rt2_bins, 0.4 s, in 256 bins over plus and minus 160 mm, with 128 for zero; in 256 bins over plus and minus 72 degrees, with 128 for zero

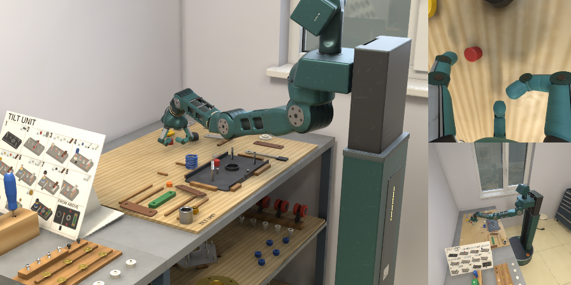R 735 -259 807, 20 -9 -98, -80 56 -21, 66, tips 0 -84 152, 17 10 113, -17 10 113. Base. Camera -614 1667 1629, 49 -81 -33, -86 -52 0

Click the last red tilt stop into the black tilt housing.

0 116 128 115 129 130 127 141 128 128 128 128 128 128 128 128 128 128 128 128
